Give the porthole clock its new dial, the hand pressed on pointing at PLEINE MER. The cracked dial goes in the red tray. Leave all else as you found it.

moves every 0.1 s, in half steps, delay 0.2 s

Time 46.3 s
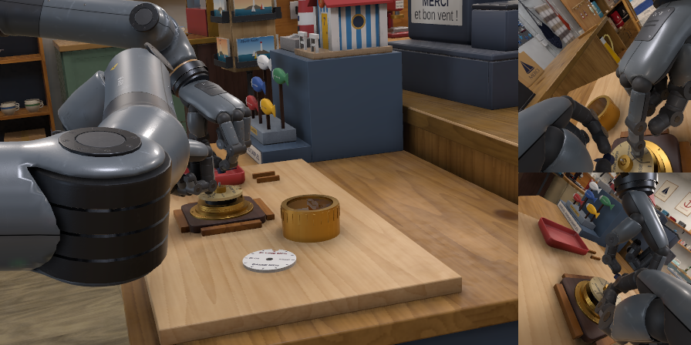C515 R472571481514597521557475578000t535577595i529605623m506540565r487538560e471534364 L484565502510599491426513566000t517464608i525443610m506455564r486458557e376502524

R506418418483502513500i501506497 L533500575
R520434401487506511500 L531502574
R534452390493510505500 L527508569
R540462387496512502500e496492403 L521528556i499509495
R543466386498512503500e487498398 L515548539t502489494e537518496
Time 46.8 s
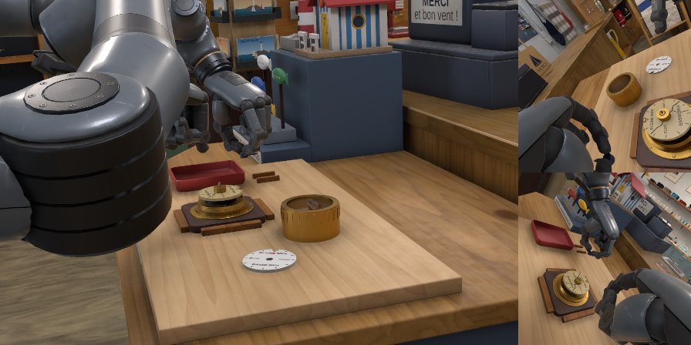C515 R474551460508599510561487578000t535577595i529610620m506540565r487538560e474524352 L493565522509599491426513566000t517464608i525443610m506455564r486458557e387504524

R543466386499512502500e479494397 L508562518e526520499
R544466384497512501500 L502562504e513520501
R544466384497512501500 L498548499
R544466384499512502500 L498530499
R544466384498512503500 L498518499
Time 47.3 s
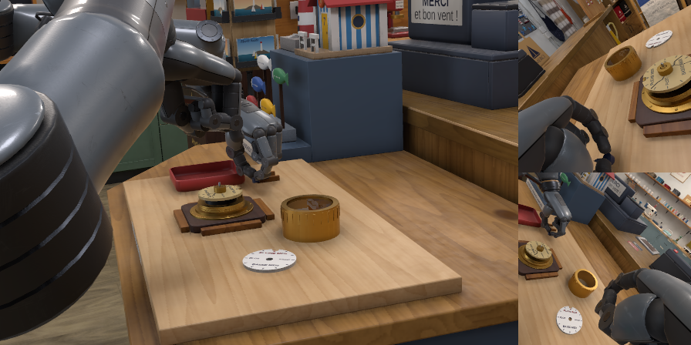C515 R485541429508599508569488571000t535577595i530610620m506540565r487538560e469522325 L495579529509599491426513566000t517464608i525443610m506455564r486458557e395510523

R543466386496512502500 L500512500500502500500e499514502
R545464387497512501500 L500508500
R545466387499512502500
R545466387499514502500
R540470399497512501500
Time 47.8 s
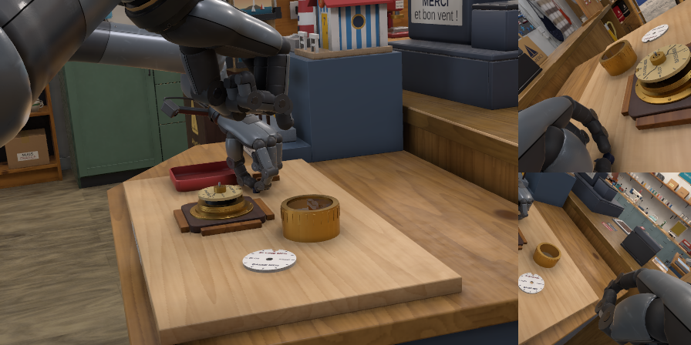C515 R496531398507599507577490563000t535577595i530610620m506540565r487538560e454518301 L495582529509599491426513566000t517464607i525443610m506455564r486458557e396513524

R524482442
R507496483
R502502501
hold
hold
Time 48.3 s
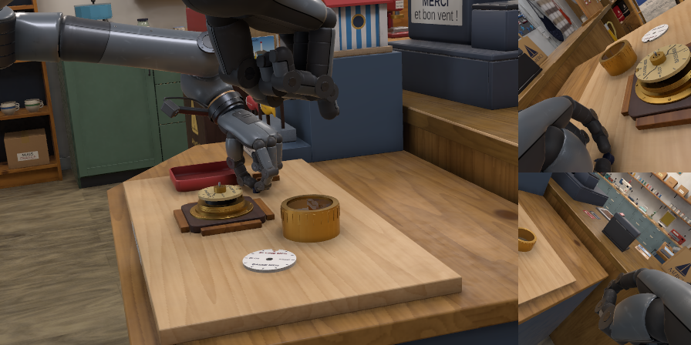C515 R503526380507600505581491558000t535577595i530610620m506540565r487538560e442514291 L495582529509599491426513566000t517464607i525443610m506455564r486458557e396513524

hold
R501502503
R501502505
hold
hold
hold
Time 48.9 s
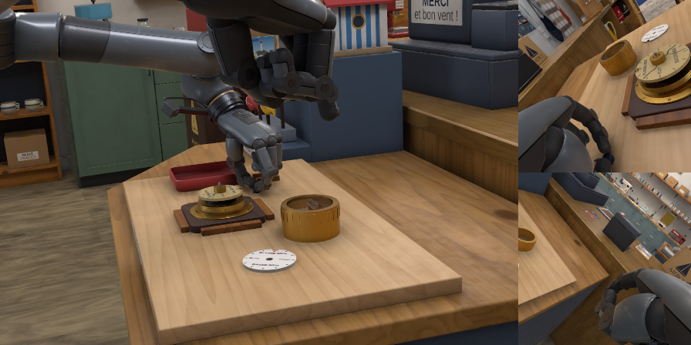C515 R503526381507600505581491558000t535577595i530610620m506540565r487538560e443514291 L495582529509599491426513566000t517464607i525443610m506455564r486458557e396513524

L500508500
L500510500
hold
L500512500
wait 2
L500510500t501495498i499505497
L500508500t500500501i500501500
Lt500501500i500499500
Lt500502500i500498500
Lt500503500i500497501
Lt500504500i500497500
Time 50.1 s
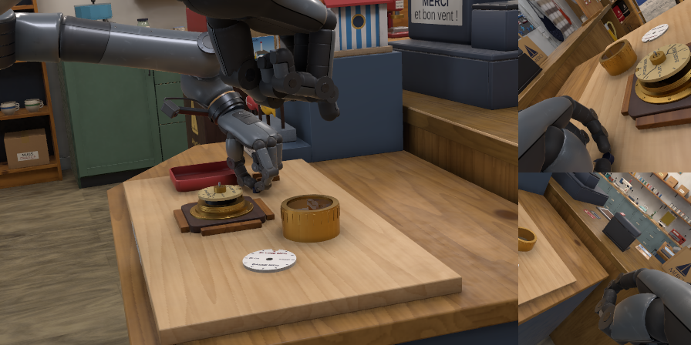C515 R503527381507600505581491558000t535577595i530610620m506540565r487538560e443514291 L495582529509599491426513566000t517465607i525442609m506455564r486458557e396513524

L500498500t500510501i501491500m500501504r500501504
Lt500513502i501492499m500500506r500501505
L500494500t500513502m500500506r500501505
L499492502t500509500i500498499m500500506r500501505
L499488502t501506499m500501505r500501505
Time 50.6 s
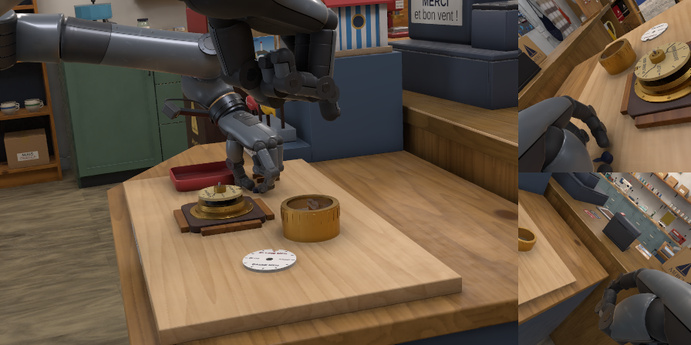C515 R503526381507600505581491558000t535577595i530610620m506540565r487538560e443514291 L495582529509599491426513566012t517473608i526434610m506456567r487459560e396513524

L500478500t500499499m500501504
L499450497t500496500
L499426495500504500500t500494500m500500501r500500501
L492434482503524499500i500501500
L487456467504546500500
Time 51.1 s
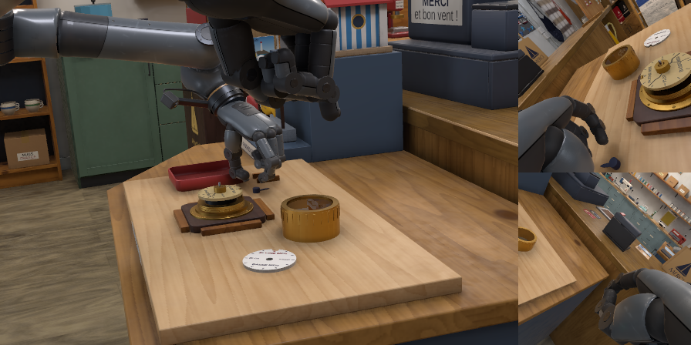C515 R503527381507600505581491558000t535577595i530610620m506540565r487538560e443514291 L495576529509599491426513566019t517479608i526432609m506456574r487460566e394511524

L484478456506568501500e541498485
L480494447506582501500e553502480
L480500440506586501500e556510479
L478498439506588501500e553506475
L475500439506588501500e552500474
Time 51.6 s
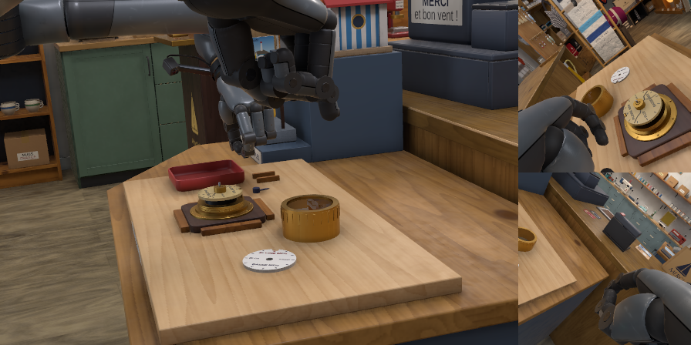C515 R503527381507600505581491558000t535577595i530610620m506540565r487538560e443514291 L491566520505600493466509593015t518475608i526433609m506456574r487460567e401509521

L476500438508588502500
L476500438508588502500
L477502443506582501500
L486510464504550500500
L496516486502518501500
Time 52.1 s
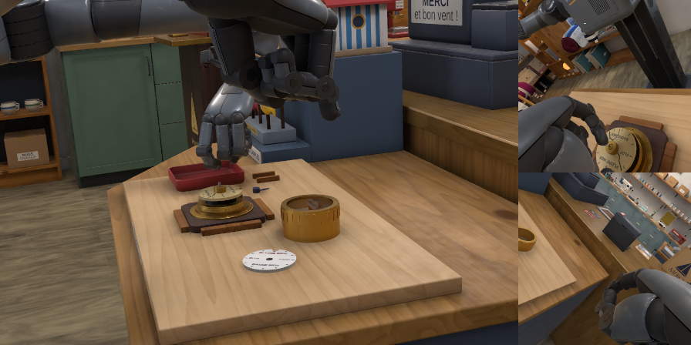C515 R503527381507600505581491558000t535577595i530610620m506540565r487538560e443514291 L484565502500600498552501585015t518475608i526433609m506456574r487460567e414510514

L498512499
hold
hold
hold
L500500500
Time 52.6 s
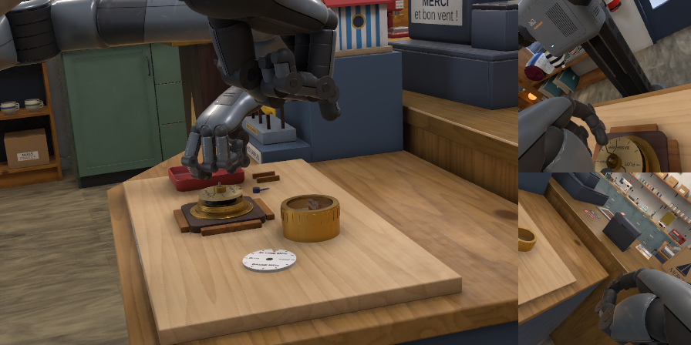C515 R503527381507600505581491558000t535577595i530610620m506540565r487538560e443514291 L483568499500600500565500576015t518475608i526433609m506456575r487460567e415511514

hold
R500500500 L498500499
L498496496
L497494494
hold
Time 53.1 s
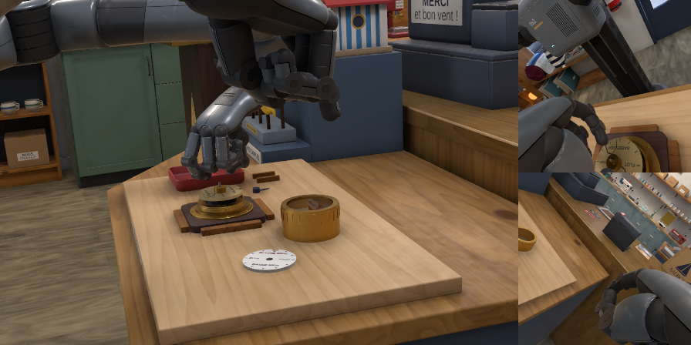C515 R503527381507600505581491558000t535577595i530610620m506540565r487538560e443514291 L483568499500600500564501577015t518475608i526433609m506456575r487460567e415511514

hold
L499502502
L499510502
L500518500e501500498
L500522500
L500520500
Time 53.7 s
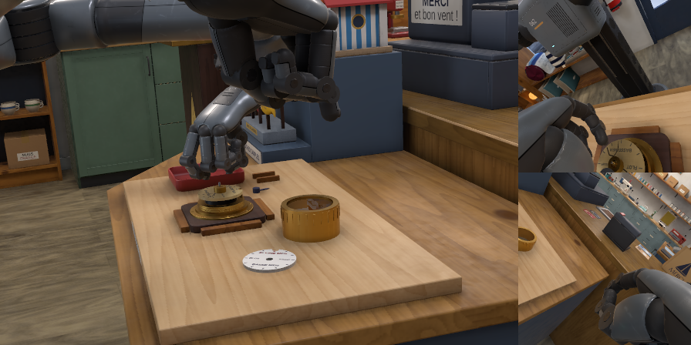C515 R503527381507600505581491558000t535577595i530610620m506540565r487538560e443514291 L482568498500600500564500577015t518475608i526433609m506456575r487460567e415511514

L500516500
L500510500
hold
hold
hold
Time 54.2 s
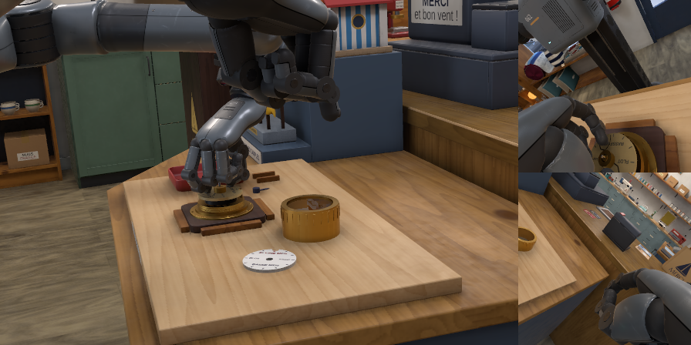C515 R503527381507600505581491558000t535577595i530610620m506540565r487538560e443514291 L482573498500600500564501577015t518475608i526433609m506456575r487460567e415512514

hold
hold
L498498499
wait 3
Lt500497500i500505500
hold
Lt500497500
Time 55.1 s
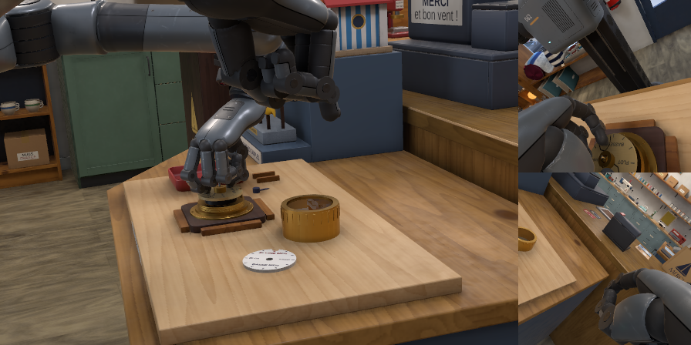C515 R503527381507600505581491558000t535577595i530610620m506540565r487538560e443514291 L482573498500600500564500577014t518475608i526433609m506456575r487460567e415512514

Lt500497500i500505500
Lt500497500i500505500
Lt500497500
Lt500499500i500505500
Lt500498498i500503498r500500499
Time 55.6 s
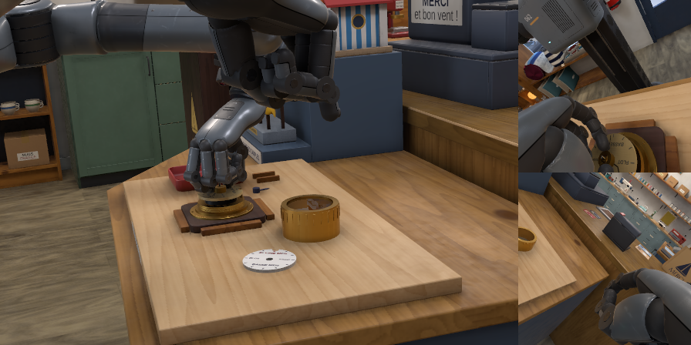C515 R503527381507600505581491558000t535577595i530610620m506540565r487538560e443514291 L482573498500600500564500577006t518471608i525441609m506456575r487460567e415512514

Lt501494497i500506496m500500497r500500497
Lt501490495i499509494
Lm500500497r500500497
Lt501490496i499511494m500500497r500500497
Lt501493498i499508496m500500497r500500497
Lt501496499i500506497m500500497r500500497
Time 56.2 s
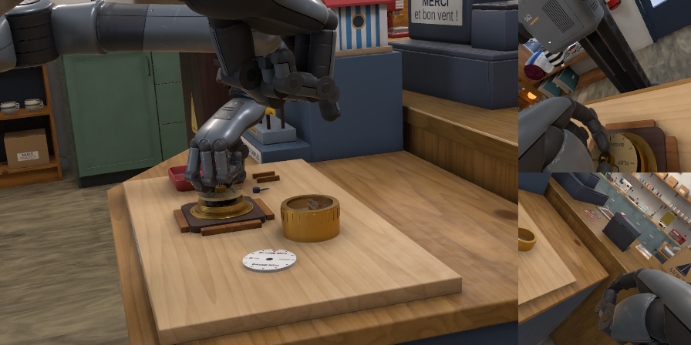C515 R503527381507600505581491558000t535577595i530610620m506540565r487538560e443514291 L482573498500600500564500577005t517470607i525441609m506456571r487460563e415512514

Lm500500497r500500497
Lm500500497
L502500501500476500500m500500497r500499498
L503500502500436500500
L502500504501408498500m500499498r500499498e434482534
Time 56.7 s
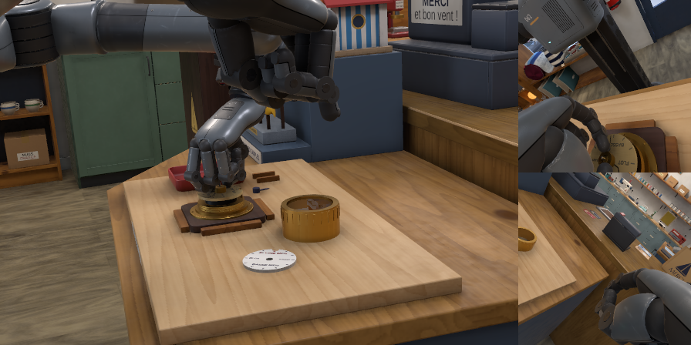C515 R503527381507600505581491558000t535577595i530610620m506540565r487538560e443514291 L482572498500600500563500578005t517470607i525441609m506456567r487460559e415512514

L500500504500398500500m500499498r500499499
L500500504500396500500t501494498i500508496r500499499
L501500505500396500500t501493498r500499499e410474524
L499500506500398500500t501492498i499509495
L498500508500400500500t502491497i499511494
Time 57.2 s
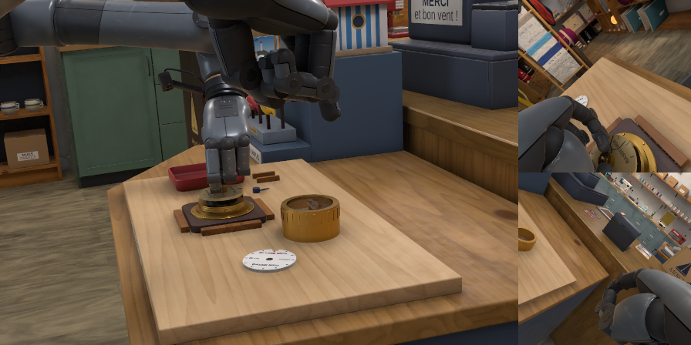C515 R503527381507600505581491558000t535577595i530610620m506540565r487538560e443514291 L483572499500600500470500595005t517469607i525441609m506455564r486458557e393506523

L498500508500404500500t502491496i499512493
L498502508500416500500t503491496
L498502508501424498500
L496502507501426498500
L496502507500426500500
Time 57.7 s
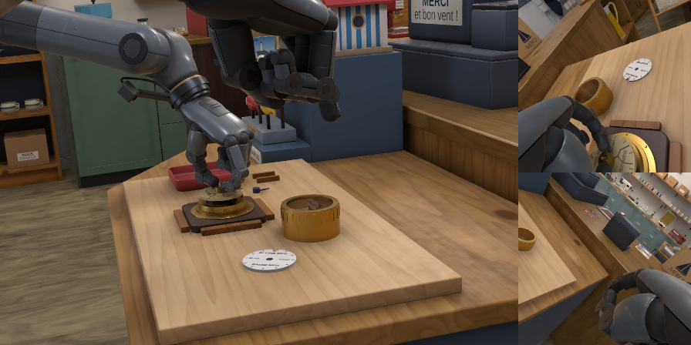C515 R503527380507600505581491558000t535577595i530610620m506540565r487538560e443514291 L483572499500600500409500542004t517469607i525441610m506455564r486457556e376503525

L496502507500424500500
L494504506503418499500
L494504506503410499500e523498500
L493504505500404500500
L493504505500400500500
